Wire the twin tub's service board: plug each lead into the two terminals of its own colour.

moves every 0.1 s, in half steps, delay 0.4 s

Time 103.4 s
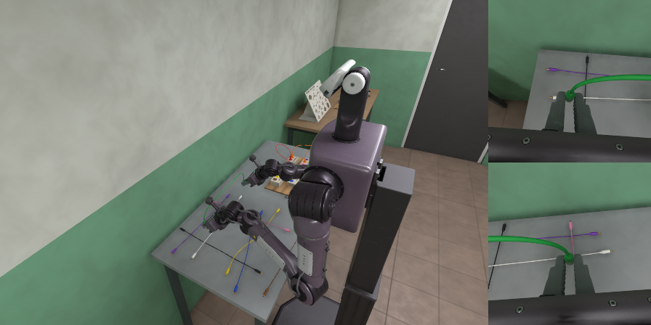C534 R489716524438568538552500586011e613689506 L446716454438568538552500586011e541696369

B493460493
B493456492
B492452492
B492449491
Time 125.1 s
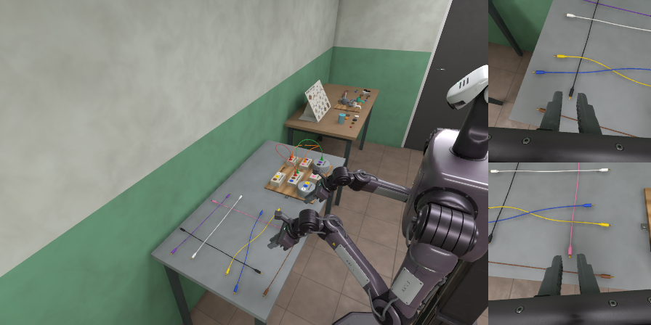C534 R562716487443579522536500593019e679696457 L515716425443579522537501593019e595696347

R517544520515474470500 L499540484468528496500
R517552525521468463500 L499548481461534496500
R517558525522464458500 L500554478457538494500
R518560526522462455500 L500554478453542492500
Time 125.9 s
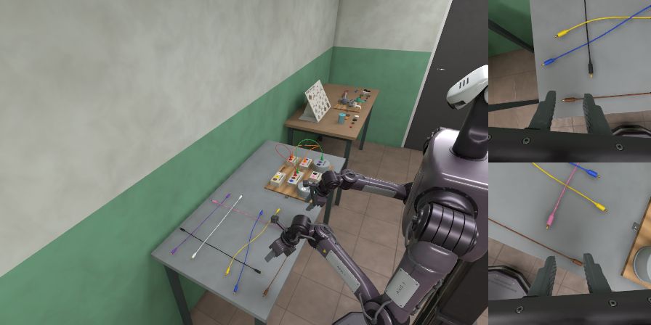C534 R567735495472592526492471595036e670694468 L514733418454589503571534561036e585693343

R517556525524460454500 L498554480448544492500
R516554523524460454500 L497552482448544492500
R512552521524462454500 L499550484450546491500
R510544515522462455500 L498548487451546493500
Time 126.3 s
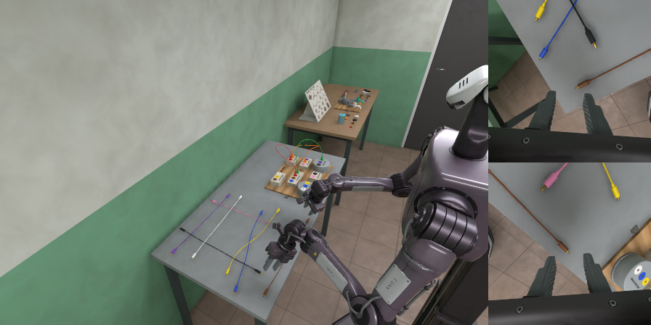C534 R570747500493592538457463583036e664690478 L514744415457589486586546522036e577690343

R507534510524462457500 L499542488451544493500
R505524507521464461500 L500532493451542493500
R502514503519470465500 L499524496454540493500
R503506500515476470500 L500514500461536493500
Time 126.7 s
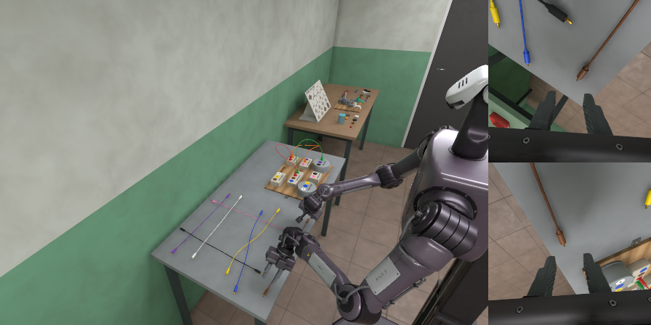C534 R573759505511583555424472558036e651685485 L513756411453582467588539473036e569686347

R502500499511480478500 L500506500467530494500
R502498499509486484500 L503502500473524497500
R502498499506490488500 L503500500479518498500
R502498499 L502498499486512498500
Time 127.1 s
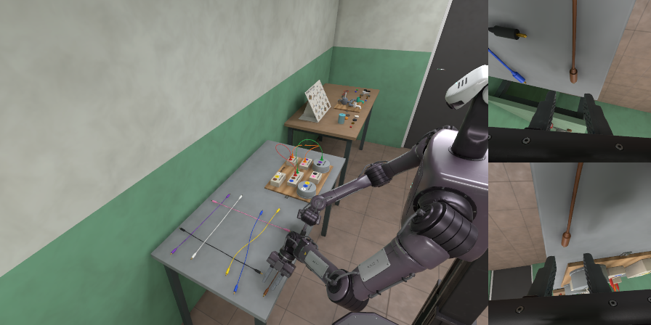C534 R573764507518568571406490533036e638680484 L512763410444570455574518436036e564683356

R500498497 L502498499493508497500
R502498499500500500500 L503498500497504500500
hold
hold
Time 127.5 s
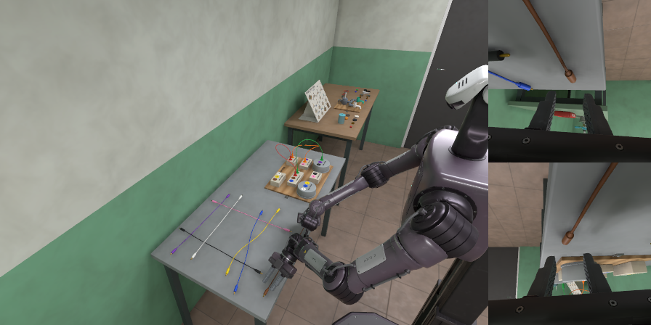C534 R573764507518561577403500523036e633679481 L512764410438562452562501421036e562682361

hold
hold
L502498499
L500498497
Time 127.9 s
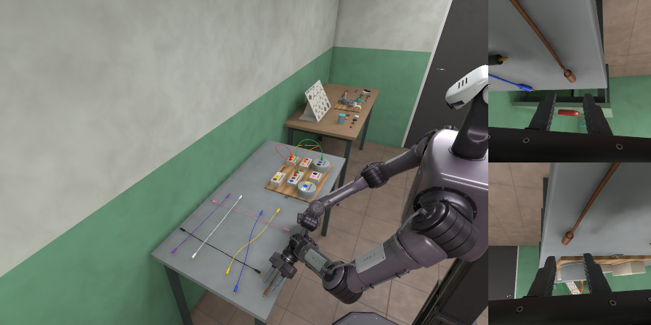C534 R573764507518561577403500523036e633679481 L512764410437562452560500420036e562682361

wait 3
R503502500 L500500497
R504506502 L497504495
R503514505 L492514496
R502522506 L492522496
R502524506 L495526496
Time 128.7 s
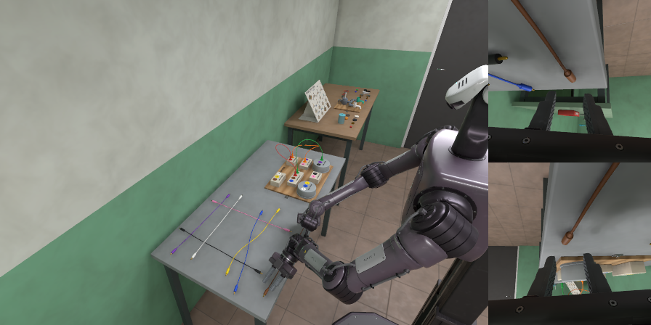C534 R573764507518561577403500523036e633679481 L512764410437562452560500420036e562682361

R501524502 L498526497
R503520500 L500518500
R503512498498500501478 L502512499501498502478
R503504498
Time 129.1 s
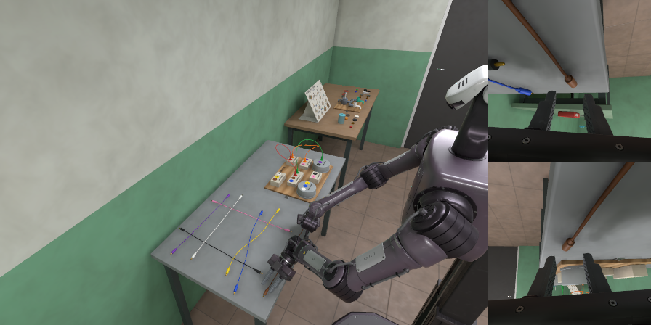C534 R573768508518561577403500523036e631679480 L510767409437562452560500420036e563682362

L502500499500500500500
hold
L502498499
hold
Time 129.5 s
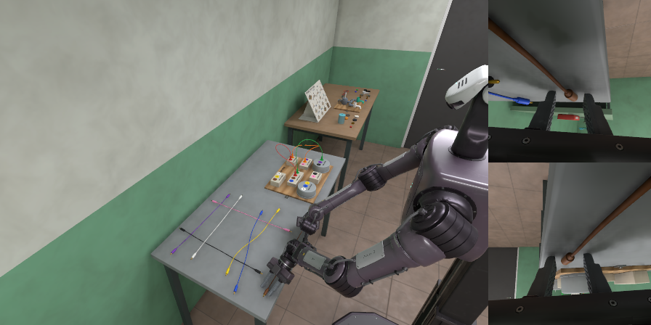C534 R573772509518562577403500523036e629679477 L509772409437561452561500421036e565683367

hold
hold
hold
hold
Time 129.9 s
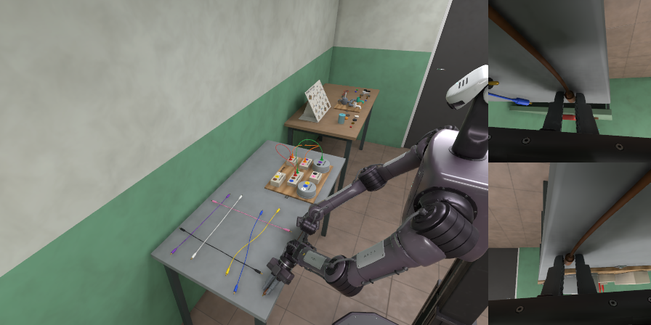C534 R573772508518562577403500523014e629679476 L509772409437561452561500421014e565683367

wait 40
R503502500500498500493 L502498499500500500493
R503502500500498500493 L502498499500500500493
R503502500498500501493 L502498499500500500493
hold
R504502499500500500494 L501498502500500500494
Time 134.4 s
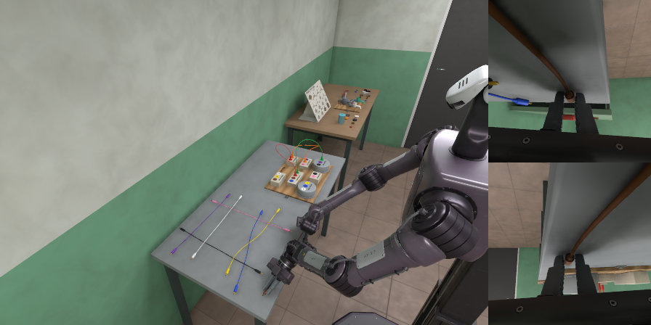C534 R573772508518562577403500523014e629679476 L509772409437561452561500421014e565683366

R504502499500500500494 L501498502500500500494
R504500499498500501495 L502498499500500500495
R504496499 L502494499
R504490499 L502488499
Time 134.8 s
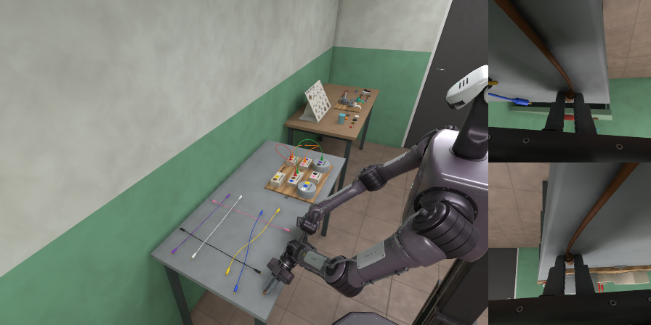C534 R573772508518562577403500523011e629679477 L509772409438562452561500421011e565683366

R504484499498504504500 L502482499506496501500
R504482499497508509500 L503480498511492502500
R503482498494512516500 L503484498517488500500
R502484499492516523500 L504486499523484501500
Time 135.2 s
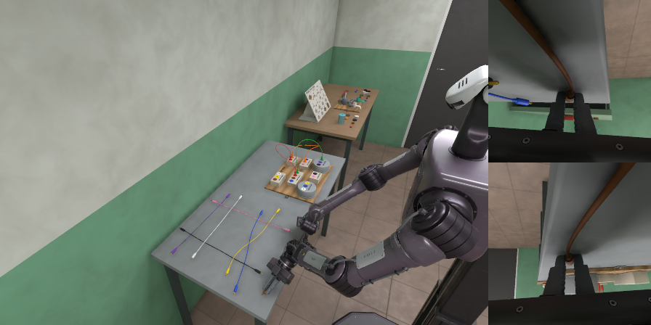C534 R573772508517562576403500523011e629679477 L509772409438562452561500421011e565683366

R500482497489522530500 L505482504531478503500
R501476494485528535500 L506474505538474503500
R498468494483532541500 L507466507546468502500
R497460492482536547500 L510460510553464502500
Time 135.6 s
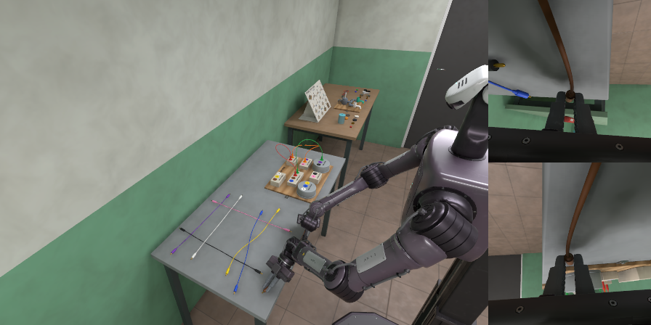C534 R573768508517566573405492530011e635680483 L509768409441566454567508426011e564683360

R496450491479538551500 L511452516556462503500
R493444490481538553500 L511446519556462503500
R492442489481540553500 L512442524556462503500
R490442490478540552500 L512442524556460503500
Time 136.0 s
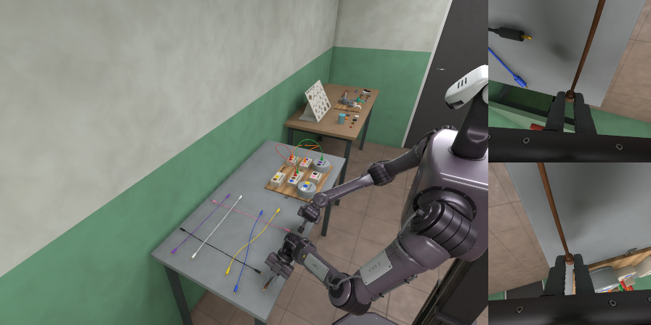C534 R572763507511579561420471552011e648682488 L511762411449579465580529448011e567685349

R490442490479538551500 L512442524556460503500e564526494
R489442488481538553500 L512442524556462503500e571526504
R489442488481540553500 L513440525556462503500e576522511
R489440488481540553500 L513440525557460504500e577518519
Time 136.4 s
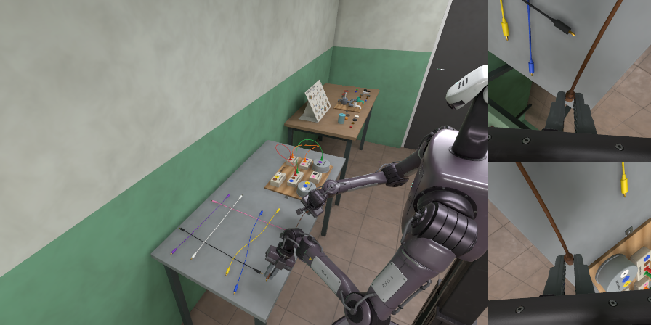C534 R571752505496587548450456575011e660685487 L513752415455588484589543485011e575689342

R488440486481538553500 L511442526554460504500
R486442488479538551500 L510442525554462504500
R486444488480536548500 L509442523551464503500
R486446488484532543500 L509446523546468502500
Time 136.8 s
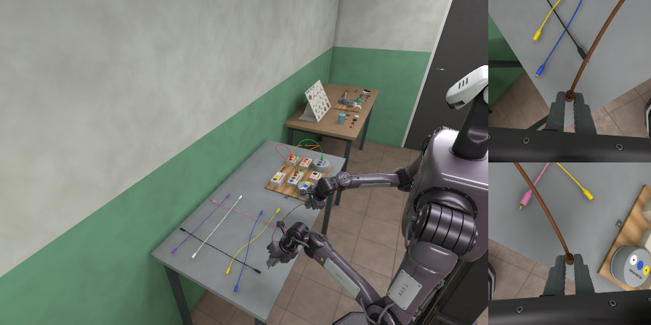C534 R568739503473588539493458591011e673688483 L515739420455589509586541530011e591694342

R489452491486526536500 L508454521538474503500
R491462491489522530500 L507462517533478502500
R494470492492516523500 L505470511526484502500
R495478493494512516500 L505478507517490500500
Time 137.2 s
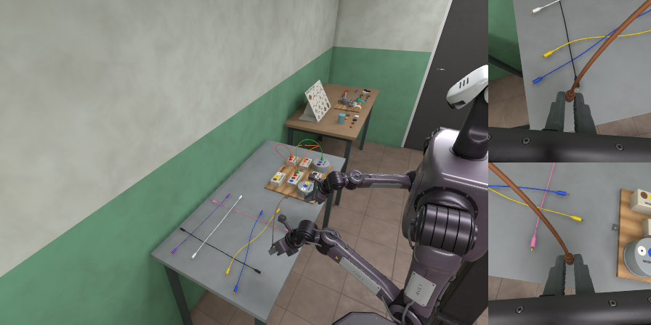C534 R565725500449578537537481591011e684688479 L517725426446578531568519571011e612696350

R498488497497508509500 L502486503510494500500
R499494498
L502498499
hold
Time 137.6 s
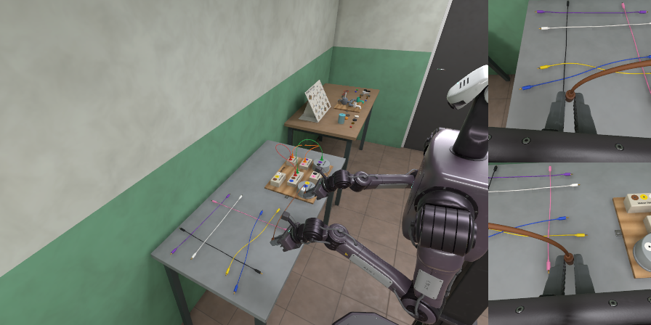C534 R563717499440569539553498585011e686688479 L518717429440570539556502583011e621695354

R502498496
hold
hold
hold
R499498496
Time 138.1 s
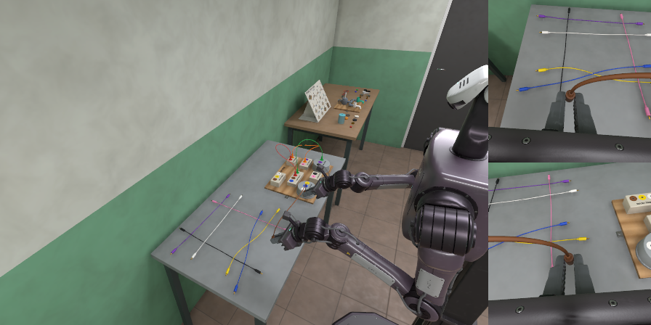C534 R563716499439568540555500584011e686687480 L518716430439569540555500584011e621695355

L500500497
hold
hold
hold
B501499500
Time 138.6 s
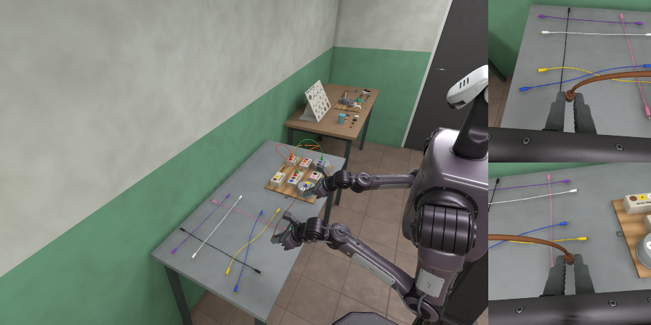C534 R563716498439568540555500584011e686687480 L518716430439569540555500584011e621695355

B504495499
B509489498
B514482497
R502502506498500501500 B519476496
R502502506 B523471496
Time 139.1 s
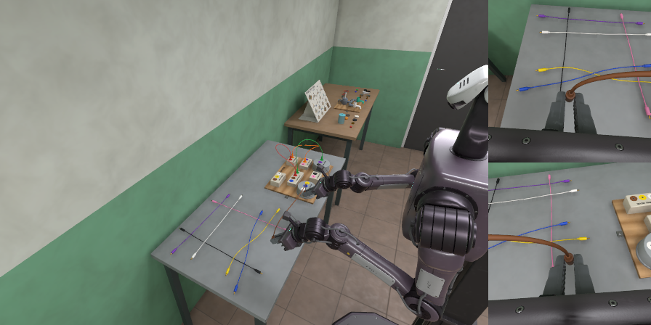C534 R563716499439568540555500584011e686687481 L518716430439569540555500584011e621695356

B527467495
B531463494
B534459493
B536455493
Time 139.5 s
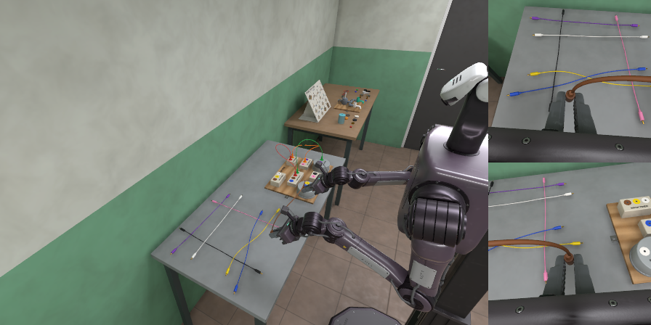C534 R562716508439568541555500583011e686688489 L517716440440569541555500583011e620695364

B539451492
B541449491
B543447491
B544446491
